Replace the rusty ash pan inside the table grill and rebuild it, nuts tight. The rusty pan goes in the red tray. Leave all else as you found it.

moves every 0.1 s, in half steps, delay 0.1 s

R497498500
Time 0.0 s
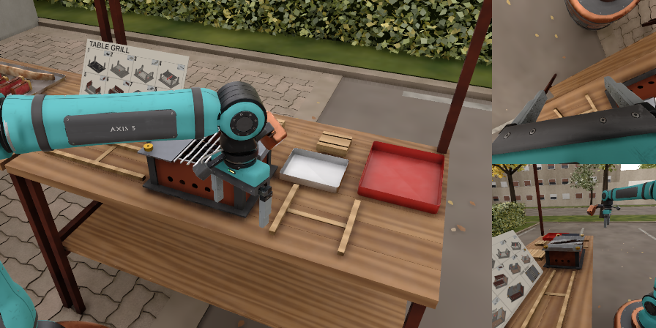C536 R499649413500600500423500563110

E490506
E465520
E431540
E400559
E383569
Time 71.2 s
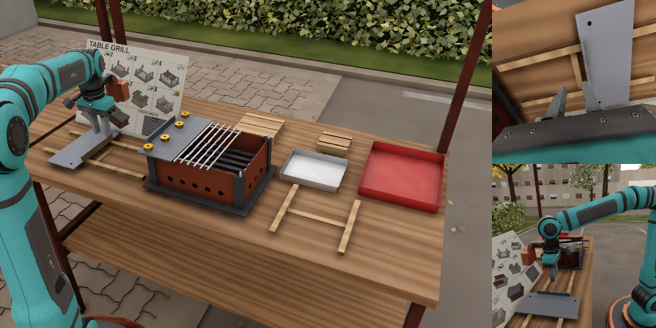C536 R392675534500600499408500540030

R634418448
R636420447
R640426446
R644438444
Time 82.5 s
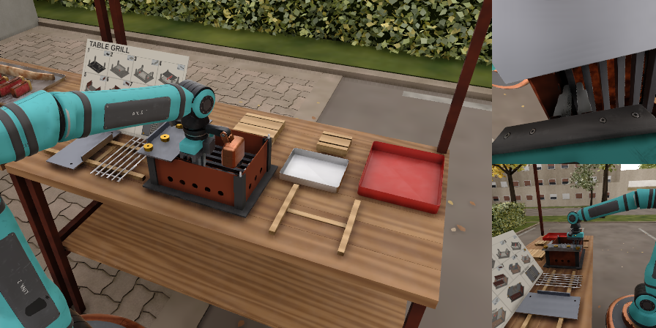C536 R469682488500600500541500591012

R499454498491500480500
R499440498485500465500
R499440498482498460500
R499448498486498464500
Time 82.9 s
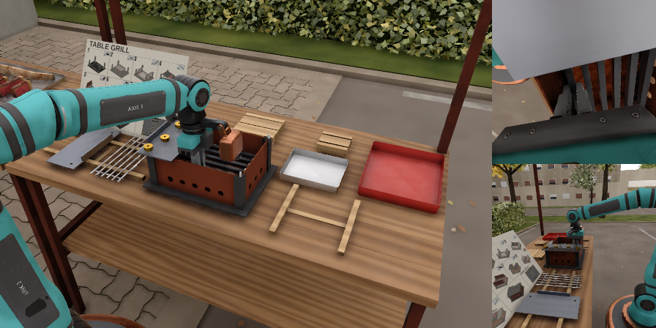C536 R469676488511599495541501591012

R499466498492498477500
hold
R499492498498500496500
hold
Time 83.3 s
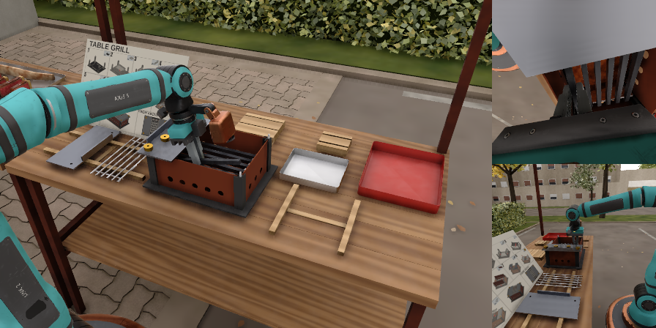C536 R469671488524597490540500592012

hold
R518490490
R540482481
R569472468
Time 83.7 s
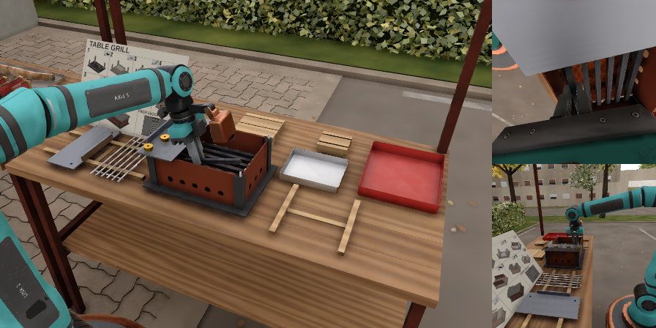C536 R471670487523597490540500592012

R591464458
R606458452503500507500
R613456449506500515500
R618454445512500528500
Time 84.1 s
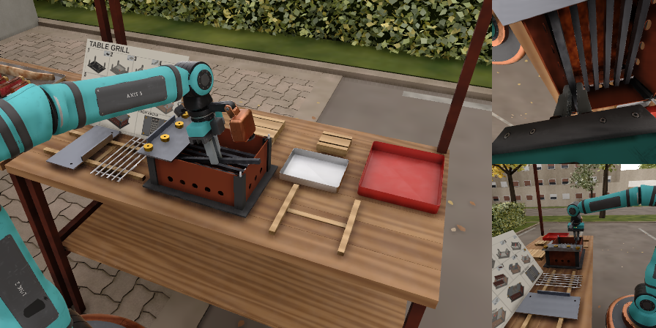C536 R486665481520598491540500592012

R621456441515500535500
R623464431514500533500
R625474422510502524500
R627484410
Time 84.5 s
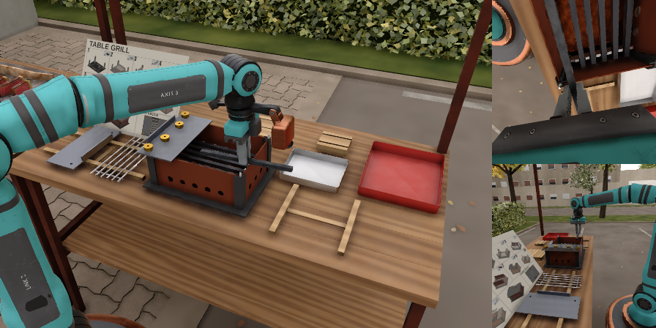C536 R506659471502600499540500592012

R627492401
R626500399500500500500
R624510399
R615534408
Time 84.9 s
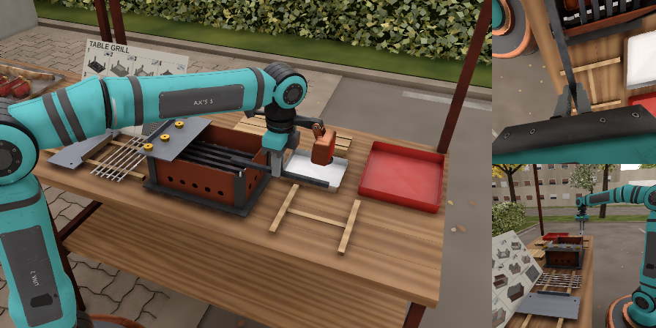C536 R526659455500600500540500592012

R598564420
R573598442
R547622462
R522636481
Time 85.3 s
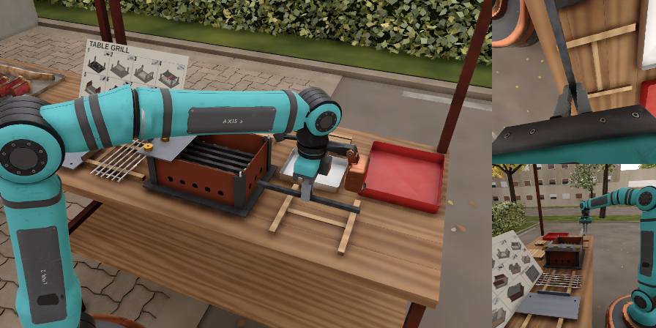C536 R540672445500600500540500592012

R507638490
R497616499
R496588500
R495550502
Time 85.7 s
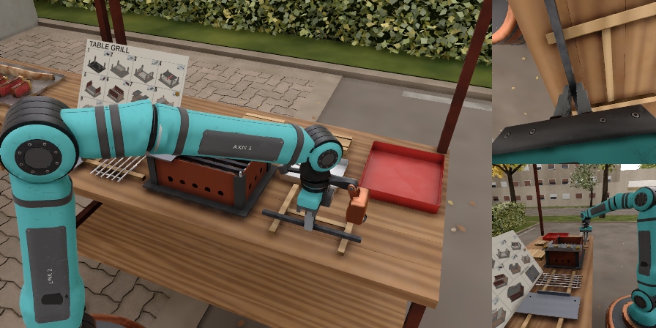C536 R541692444500600500540500592012

R496522500
hold
hold
hold
R498502501500500500510
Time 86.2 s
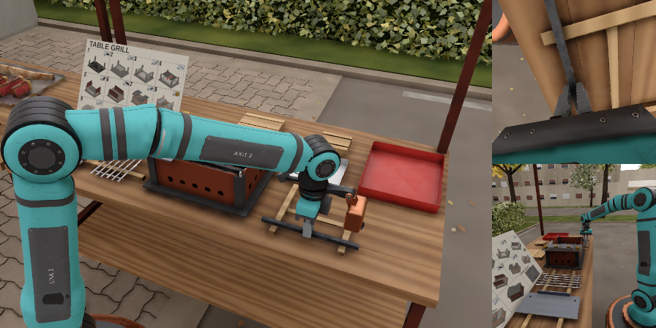C536 R541695444500600500540500592012

R498502501500500500509
hold
hold
R497484499
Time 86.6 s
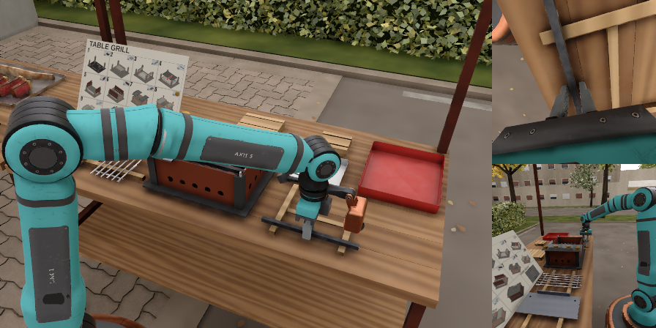C536 R541695444500600500540500592021

R497464499
R491438504
R480416513
R455408531500500500497
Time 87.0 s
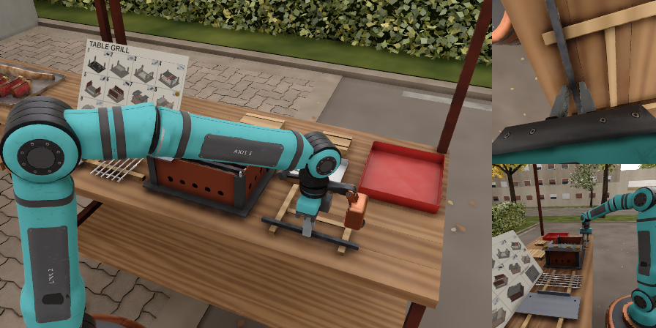C536 R541690444500600500540500592021

R428408551
R405410568
R390412577
R383414582
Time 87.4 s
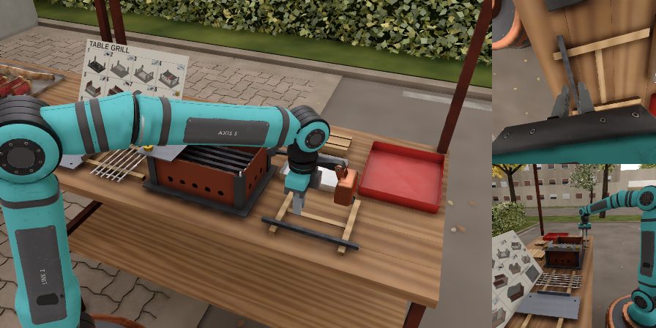C536 R530676452500600500540500592018

R379420584
R377430587
R372444591
R367460596
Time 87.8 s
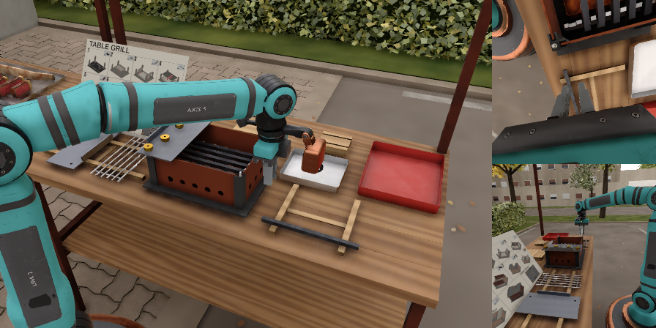C536 R512664465501600499540500592018

R365476596
R364488597
R364496597
R372506591
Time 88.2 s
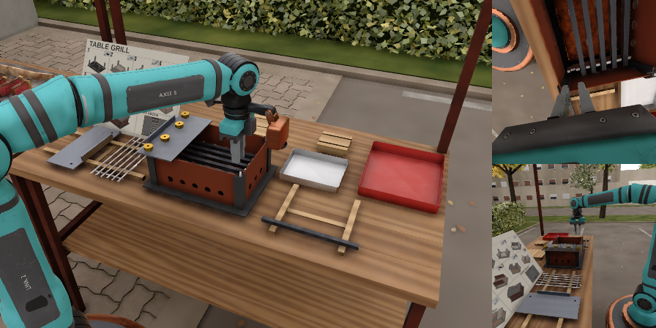C536 R491660480501600499540500592018

R387520580
R413538560
R443552538
R469550520
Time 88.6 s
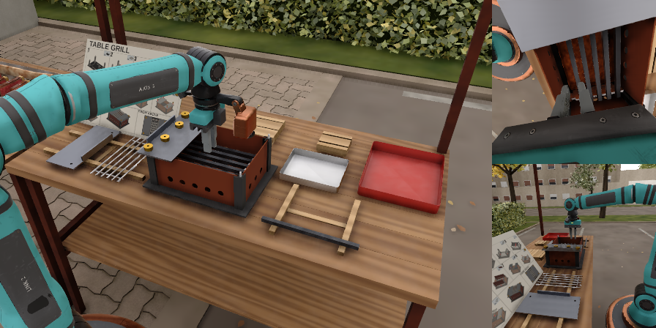C536 R474663492501600499540500592018

R486536508
hold
hold
hold
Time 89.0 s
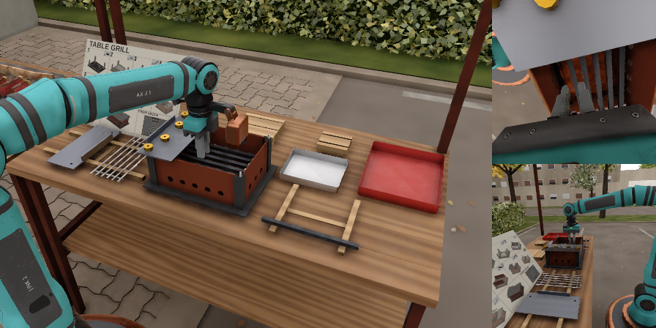C536 R472669494500600500540500592018

R499498498
hold
hold
hold
R501498497
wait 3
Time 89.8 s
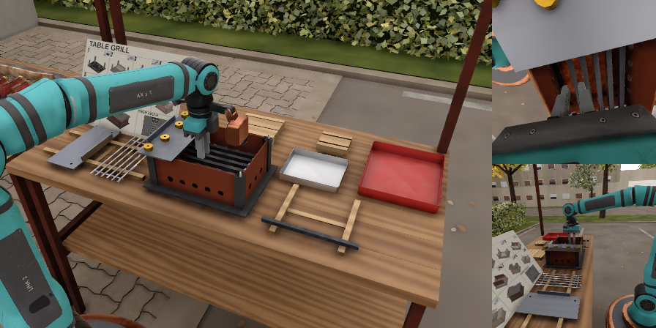C536 R472669494500600500540500592018

hold
R501512497
R503526497500502500500
R504546498
R502556499
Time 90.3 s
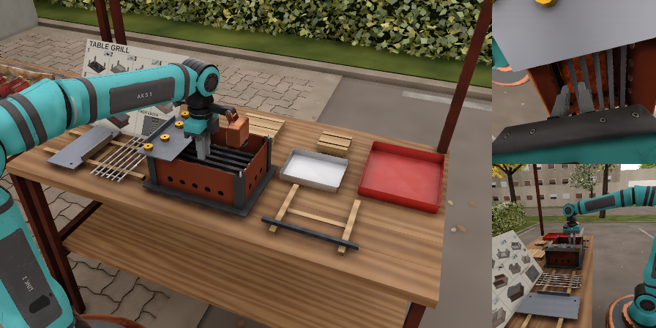C536 R472672494500600500541500591018

R500558500
R499552498
R499534498
R499518498500500500483
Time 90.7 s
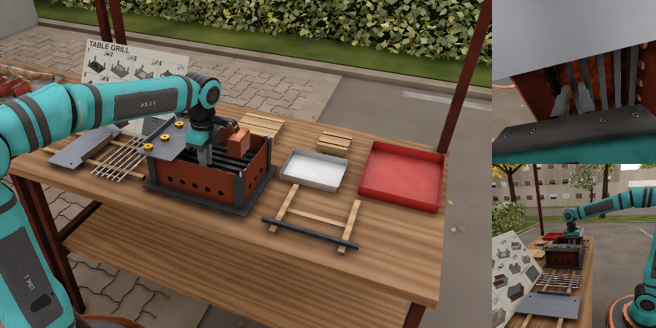C536 R473681494500600500541501591018

R499504498
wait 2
R499496498
R499486498499500498500
R497472499498500495500
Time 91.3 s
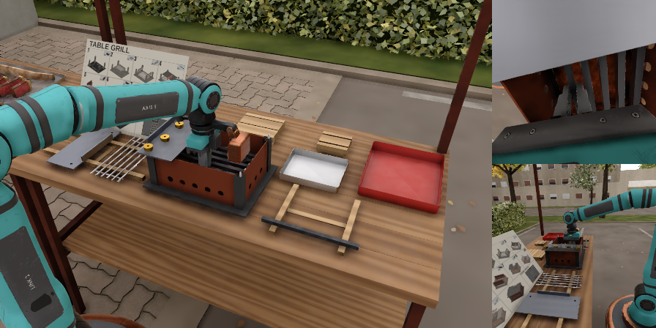C536 R473682494500600500541500591012

R497454499493500479500
R496440500487498466500
R496440500485498461500
R496448500484498465500
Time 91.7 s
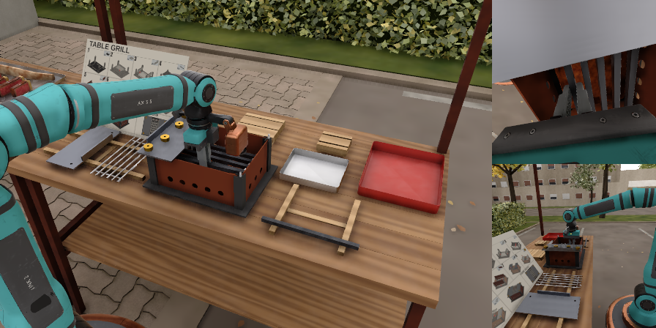C536 R472676494511599495541500591012

R496468502490500476500
R497482499
hold
R499494498
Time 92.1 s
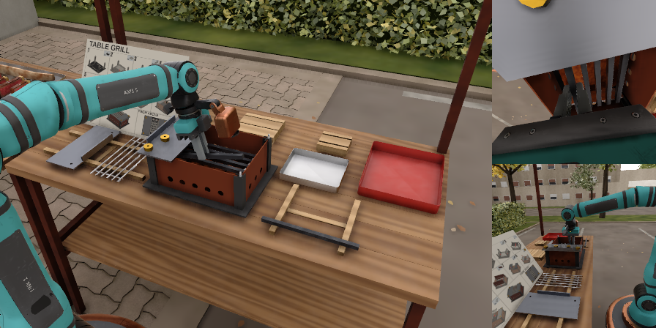C536 R472671494524597489540500591012

hold
hold
R517490490
R539482480
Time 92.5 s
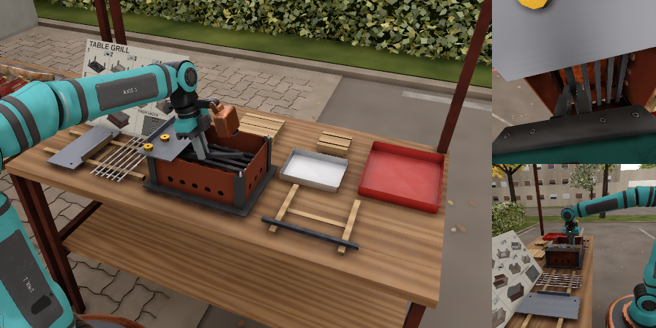C536 R472671494524597489540500592012

R569472468
R591464458501500502500
R605460451503500507500
R613458448506500515500
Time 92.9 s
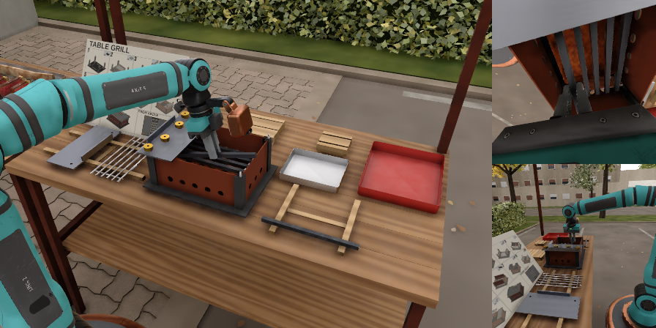C536 R485666489522597490540500592012

R617456444512500527500
R620456441515500535500
R623464433514500533500
R628474422510500524500
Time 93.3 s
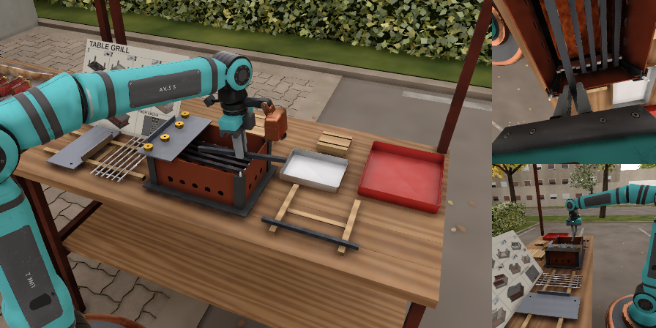C536 R504660480506600497540500592012

R627484412506500513500
R629490405
R630498402
R628510403
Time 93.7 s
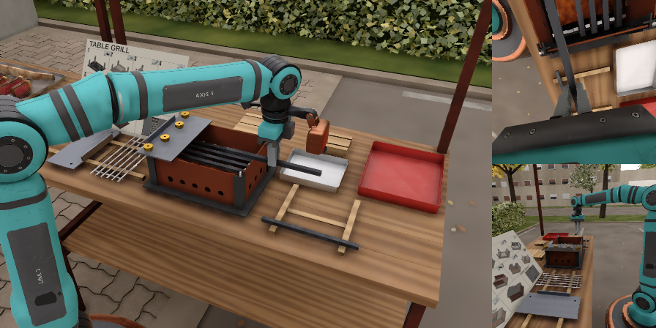C536 R524658466500600500540500592012

R616536410
R601564421
R573598442
R547622462
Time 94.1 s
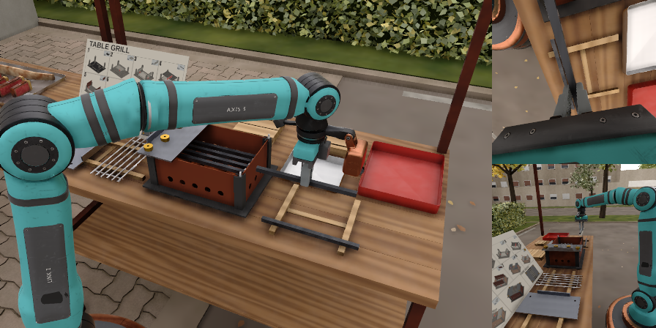C536 R542667453500600500540500592012

R522638481
R508638492
R499616498
R496588500
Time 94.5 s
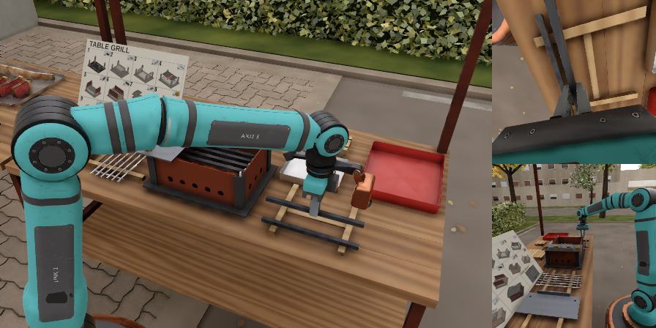C536 R545688450500600500540500592012

R496550500
hold
hold
hold
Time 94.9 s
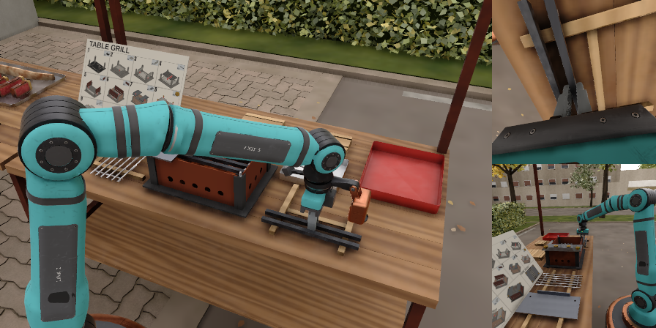C536 R545695450500600500540500592012

hold
R498500501500500500510
R498500501500500500509
hold
hold
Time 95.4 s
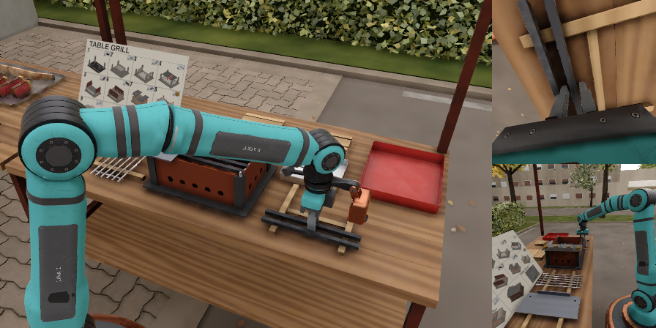C536 R545695450500600500540500592021

R497486499
R497464499
R491438504
R478416514
R455408531500500500497
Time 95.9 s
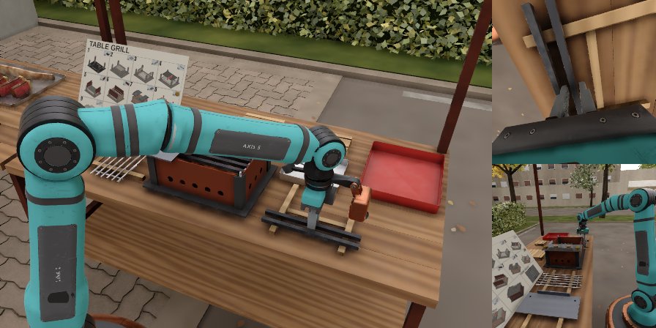C536 R544690451500600500540500592021

R427408552
R404412566
R389412577
R382414580
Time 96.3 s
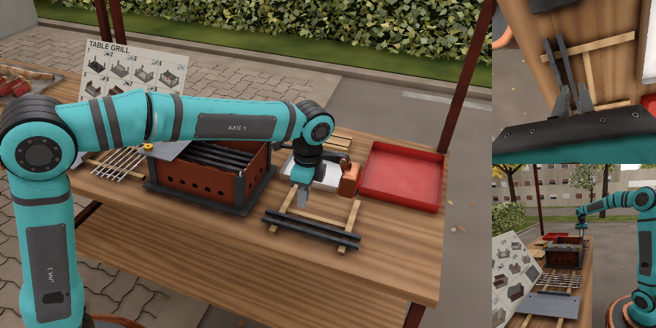C536 R534676458500600499540500592018

R379418583
R375428588
R372444591
R366460593
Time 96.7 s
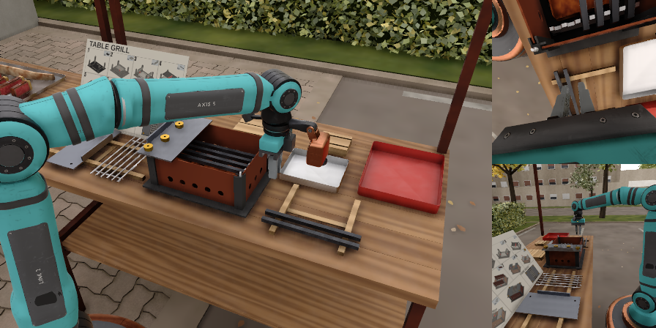C536 R515664472501600499540500592018

R364476594
R363488595
R361496596
R369506590
